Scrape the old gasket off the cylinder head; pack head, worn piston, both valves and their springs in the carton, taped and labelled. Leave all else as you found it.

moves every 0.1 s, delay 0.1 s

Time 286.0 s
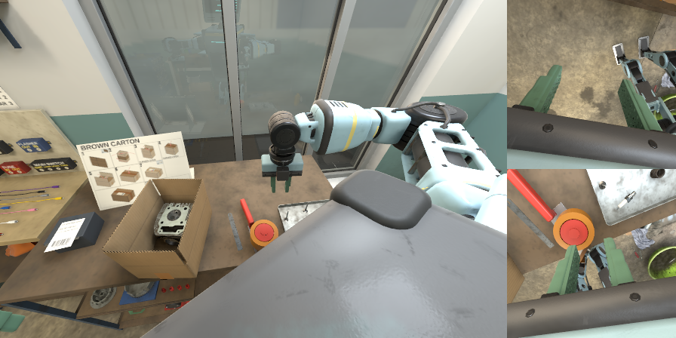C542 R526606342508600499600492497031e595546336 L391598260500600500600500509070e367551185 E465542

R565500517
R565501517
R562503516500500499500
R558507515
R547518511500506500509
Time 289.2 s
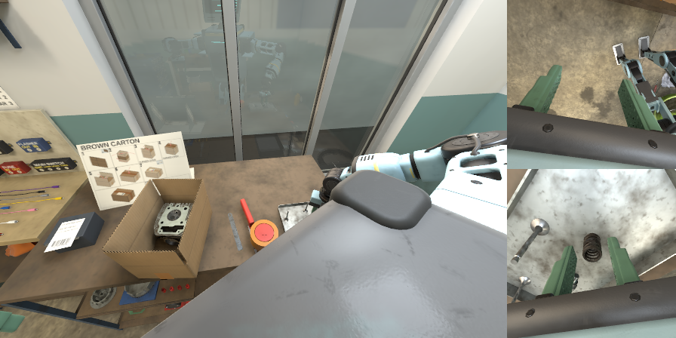C542 R570662349497600492591500458037e616555318 L391598259500600500600500509070e367551185 E465542

hold
R500500500500500500497
hold
R500500500500500500497
hold
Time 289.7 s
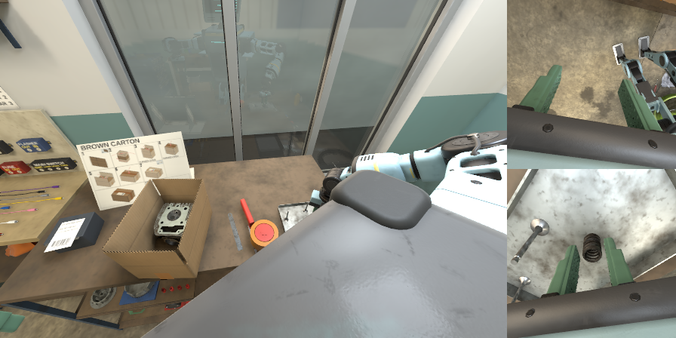C542 R570662349497600492591500458031e616555318 L391598259500600500600500509070e367551185 E465542

R500500500500500500497
hold
R500500500500500500497
hold
R500500500500500500497
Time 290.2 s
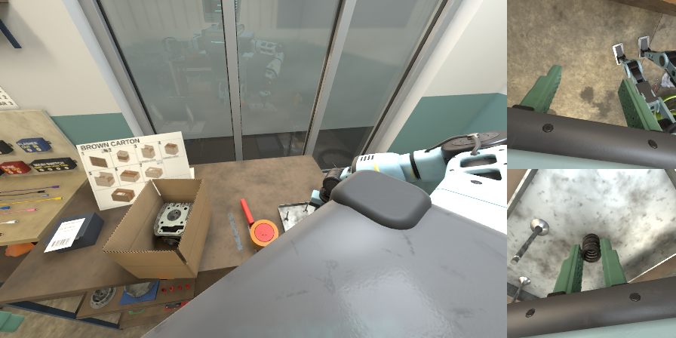C542 R570662349497600492591500458022e616555318 L391598259500600500600500509070e367551185 E465542

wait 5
R501500500
hold
hold
hold
R500480500
R500460500
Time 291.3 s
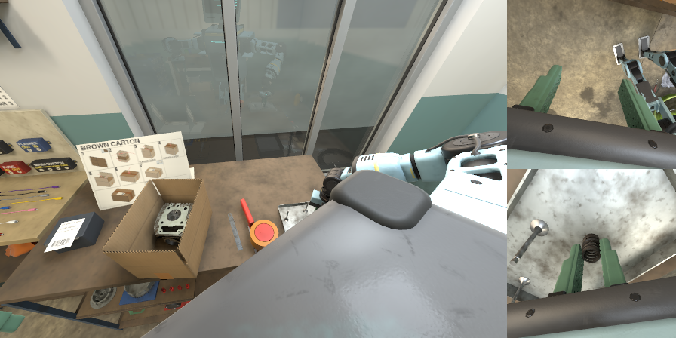C542 R570662349497600492591500458021e616555318 L391598259500600500600500509070e367551185 E465542

R500448499
R501442499e519494475
R500437500e516497475
R499436499e512498480
R497438498e508499486
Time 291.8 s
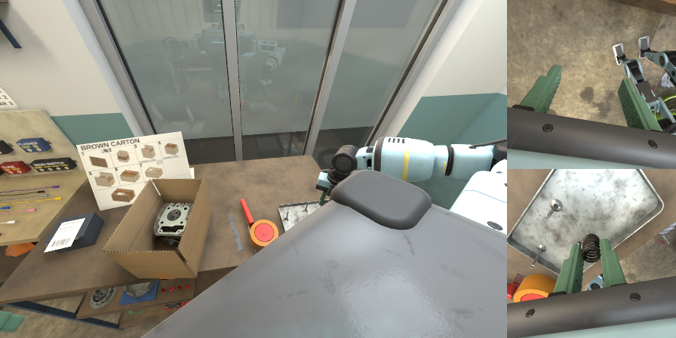C542 R570634349496600493591500458021e625551306 L391598259500600500600500509070e367551185 E465542

R492441498
R484452495
R474459494500499500500
R463471492500497501500
R453480490500495501500
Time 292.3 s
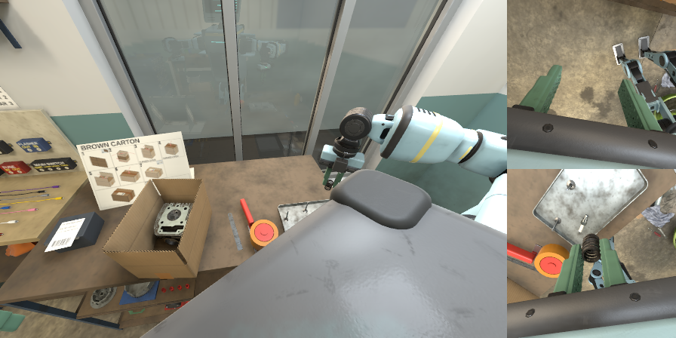C542 R563605348496600493591500459021e626550304 L391598260500600500600500509070e367551185 E465542

R444490488501494501500
R438496487501494501500
R436499486501495501500
R435499486501495501500e454491542
R436499486501495501500
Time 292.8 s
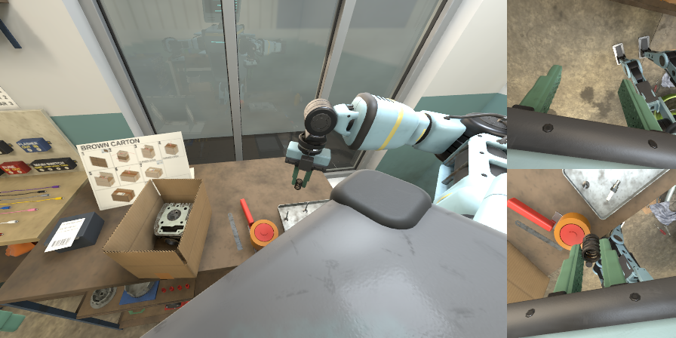C542 R533600341496600495595502468021e610547325 L391598260500600500600500509070e367551185 E465542

R435499486501495502500
R435501485500494502500
R435500486501494502500e436494525
R435499486502495501500e434493519
R436499486502495501500e434495513
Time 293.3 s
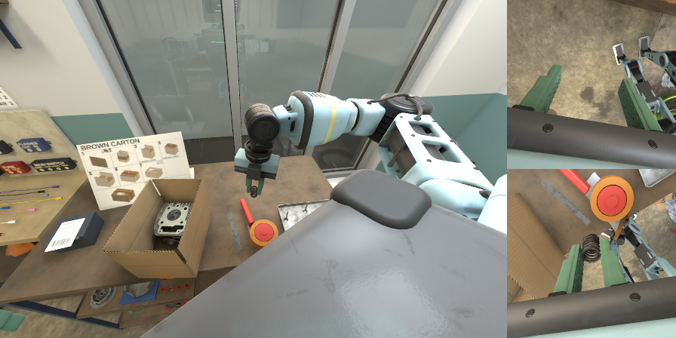C542 R498600334494600496597505478021e578543343 L390598260500600500600500509070e367551185 E465542

R436498486501495502500e435496507
R436500487501495502500e436498501
R436499487502495502500e436499495
R436499486502495501500e437499490
R436500486501495501500e438501485
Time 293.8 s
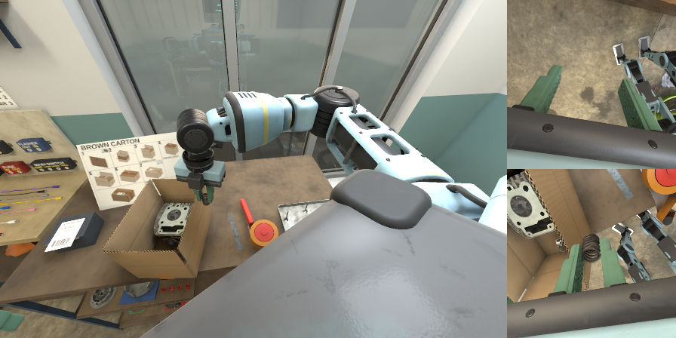C542 R463599326493600499599507487021e541542345 L390598260500600500600500509070e367551185 E465542

R436501487501494502500e441502481
R443508489501495502500e449506479
R453520491501496501500e457513479
R469536496500498501500e473522485
R483553499498499501500e485531491
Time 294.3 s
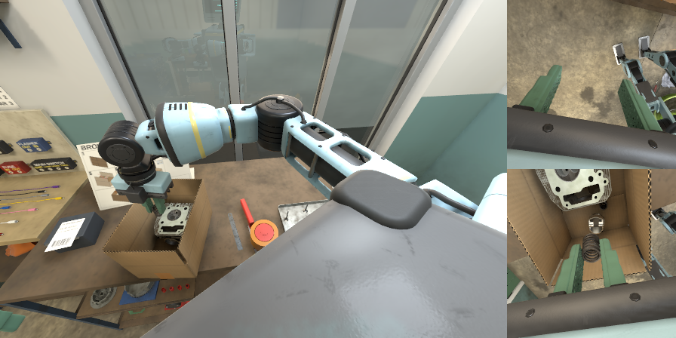C542 R431603319492600499600508497021e511544335 L391598260500600500600500509070e367551185 E465542

R492563501497500501500e493536494
R495565502497500501500e494537492
R496567501497500501500e494538488
R496567500498500501500e492539485
R496559501498500500500e492535484
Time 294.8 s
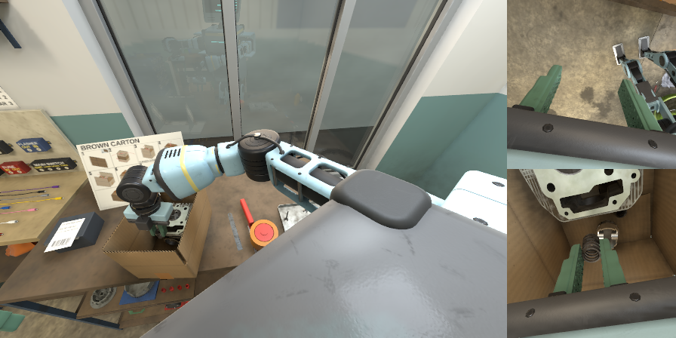C542 R425635318491599494600508497021e504563329 L390598260500600500600500509070e367551185 E465542

R498551502e492530484
R498535502e494520487
R499522501500500501500e497512490
R500511501
hold
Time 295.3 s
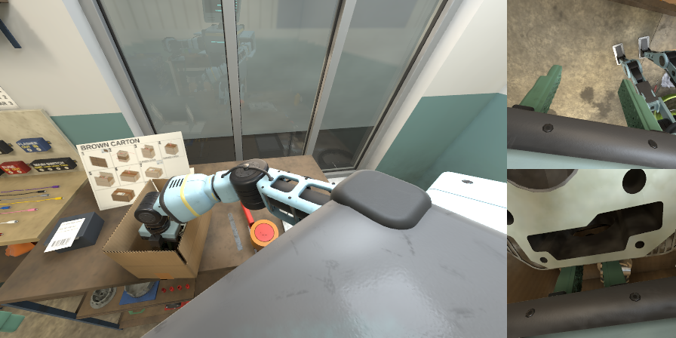C542 R423658317491599491600508497021e500577321 L391598260500600500600500509070e367551185 E465542

hold
hold
R500500501500500500510
hold
hold
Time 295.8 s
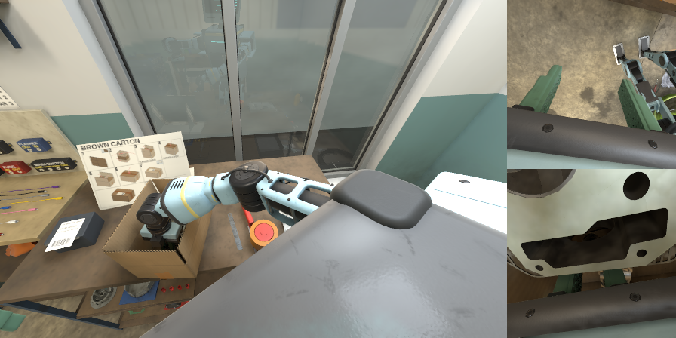C542 R423659318491599491600509497028e500577320 L390599260500600500600500509070e367551185 E465542

hold
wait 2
R501497500
R502482500
R503465501
R504452501501500500500
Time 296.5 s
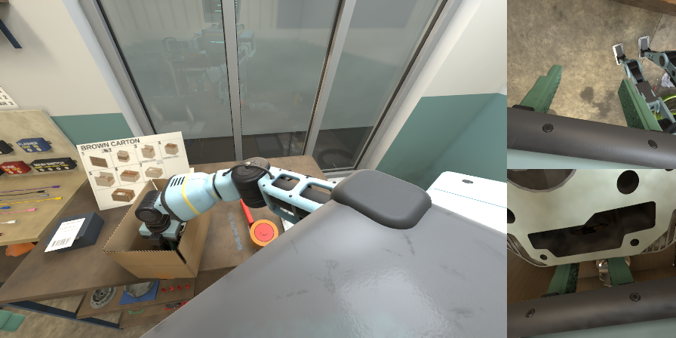C542 R424654318491599491600509497031e501576322 L391599260500600500600500509070e367551185 E465542

R505446501502500500500e509467518
R505441501503500500500e508463516
R506438501503500499500e507463513
R506437501503500499500e507463510
R509440502503500499500e509464509
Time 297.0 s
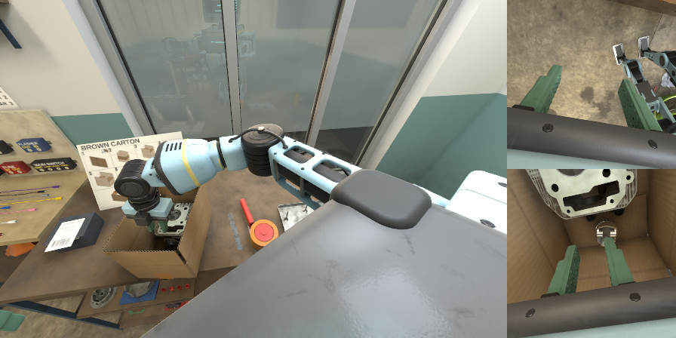C542 R426623318491600497600509497031e506558331 L391599260500600500600500509070e367551185 E465542

R522454506503500500500
R537472510
R551487516
R559496519
R562501519500500499500e560496518
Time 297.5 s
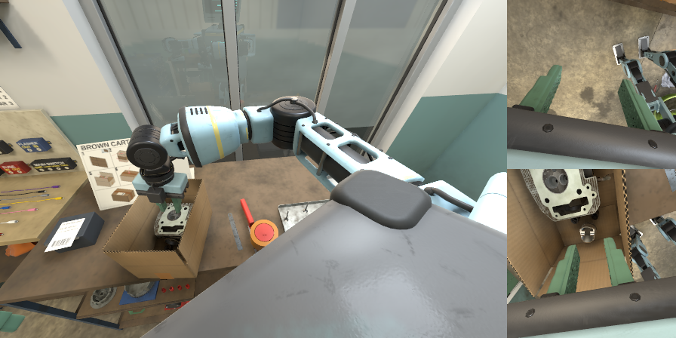C542 R445605324490600500600510498031e522545340 L391598260500600500600500509070e367551185 E465542

R563502518e562496513
R562501518e563499508
R563502519e565501503
R563502520e565501497
R562502519e565502492
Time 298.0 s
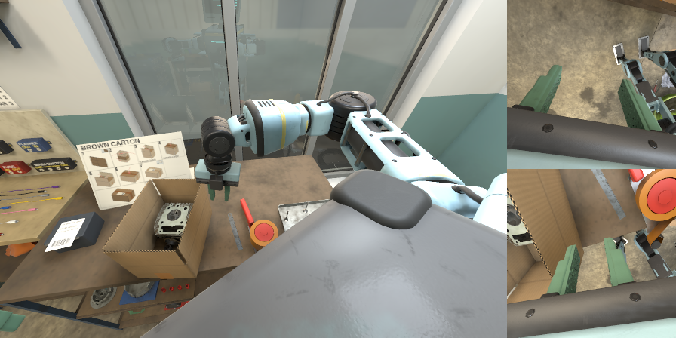C542 R478606334491600500600509498031e556545347 L391598260500600500600500509070e367551185 E465542

R562502519e564503487
R562502519500500499500e561504482
R562501519e560503476
R562501518501500500500
R561502518
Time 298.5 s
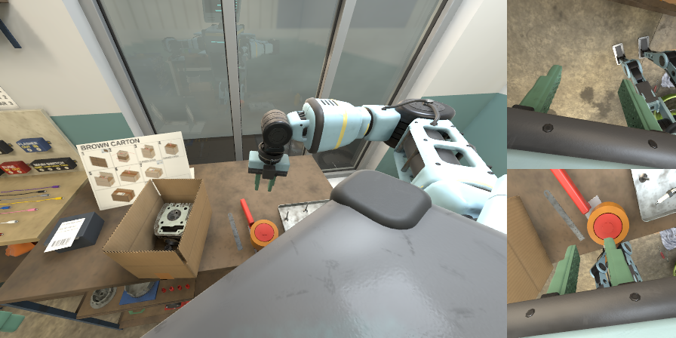C542 R512606344491600500600509498031e590546338 L391598260500600500600500509070e367551185 E465542

R558506517500501499505
R546517514500506497500
R533531511499512496500
R517548506499517494500
R506559502499519493500
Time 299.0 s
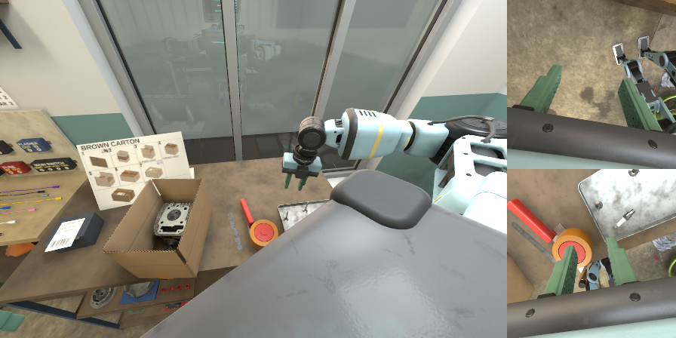C542 R536616351494600500599505485036e611549324 L390598260500600500600500509070e367551185 E465542

R500563500499512496500
R500559500500504499500e484511512
R500537500
R499512500
hold
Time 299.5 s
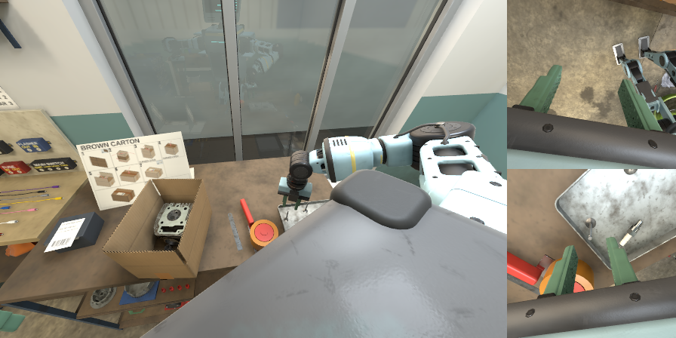C542 R537643351500600500596500471036e604555329 L391598260500600500600500509070e367551185 E465542

hold
R499514500
R499528500
R499532500
R499527500
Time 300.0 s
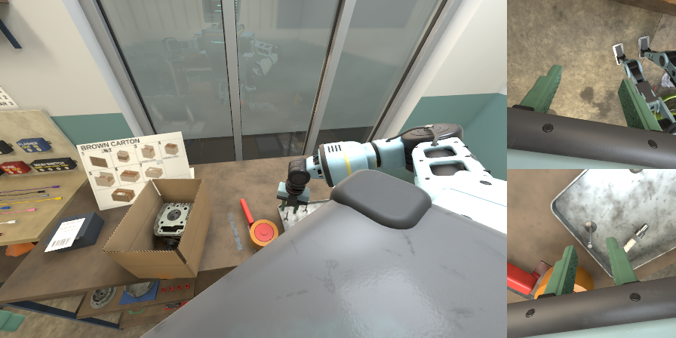C542 R537651351500600500596500471036e602557331 L391599260500600500600500509070e367551185 E465542

R500517500
hold
R500500500
R500500500500500500497
R500500500500500500497
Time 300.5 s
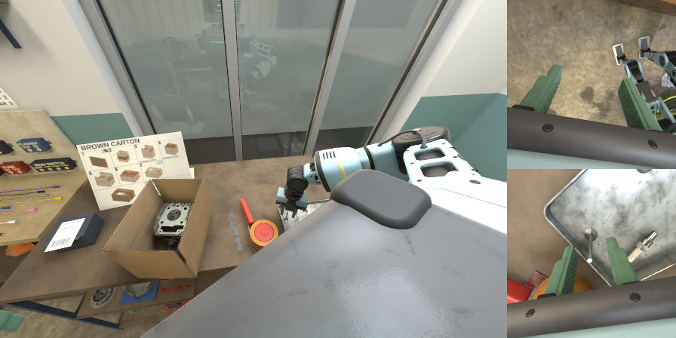C542 R537656351500600500596500471036e599560332 L391598260500600500600500509070e367551185 E465542

R500500500500500500497
hold
R500500500500500500497
hold
R500500500500500500497
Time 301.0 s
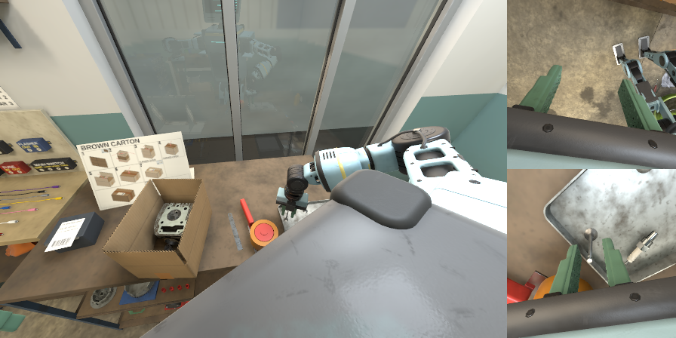C542 R537657351500600500596500471027e599560332 L391598260500600500600500509070e367551185 E465542

hold
R500500500500500500497
hold
R500500500500500500497
hold
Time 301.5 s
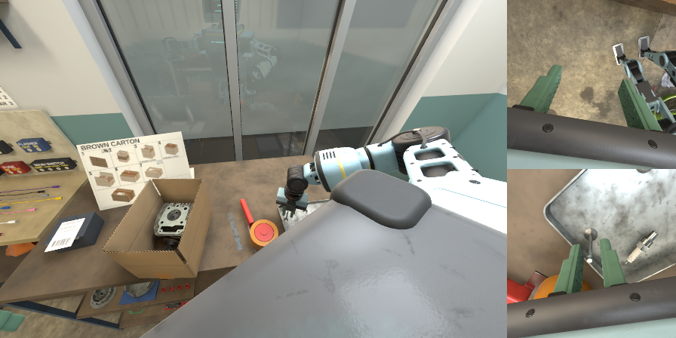C542 R537657351500600500596500471018e599560332 L391598260500600500600500509070e367551185 E465542

R500500500500500500497
hold
R500500500500500500497
hold
R500500500500500500497
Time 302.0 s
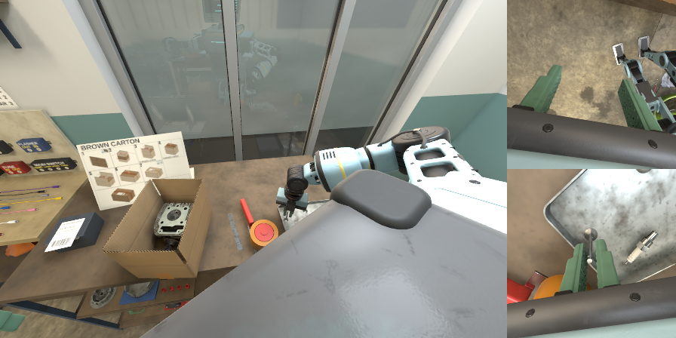C542 R537657351500600500596500471012e599560332 L391598260500600500600500509070e367551185 E465542

hold
R500500500500500500497
hold
hold
hold
R500500500500500500497
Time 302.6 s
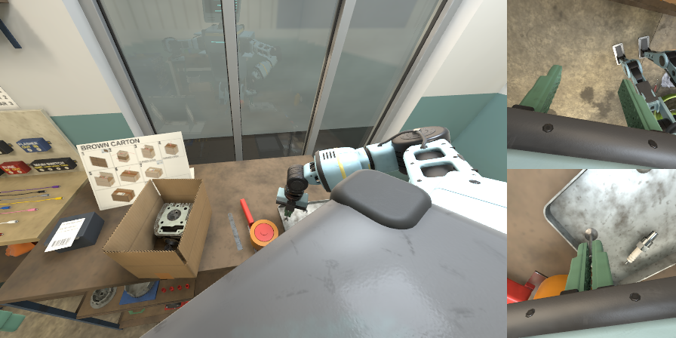C542 R537657351500600500596500471004e599560332 L391598260500600500600500509070e367551185 E465542

hold
hold
R500480500500500500506
R500460500
R500446500
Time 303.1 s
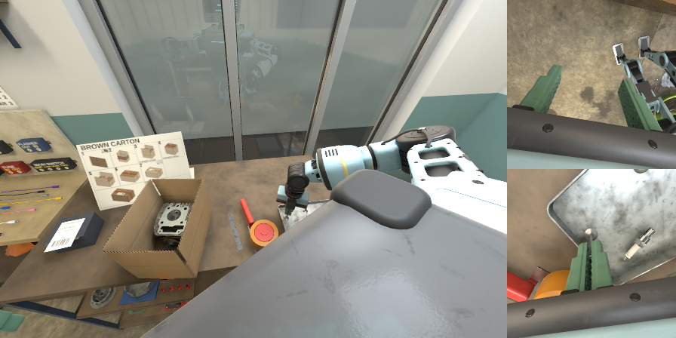C542 R537651351500600500596500471003e600559331 L391598260500600500600500509070e367551185 E465542

R500441499
R500436500
R500435500
R497437498
R492442496e498486502
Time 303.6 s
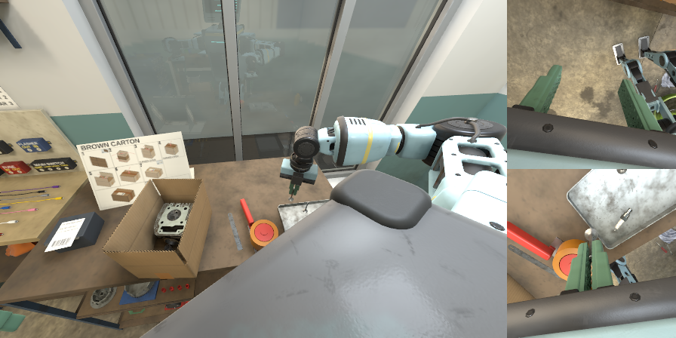C542 R537618351499600500596501471004e608551326 L391598260500600500600500509070e367551185 E465542

R483451493499499499500
R473460490
R463473486499498497500
R454483483499496496500
R445491480499495496500
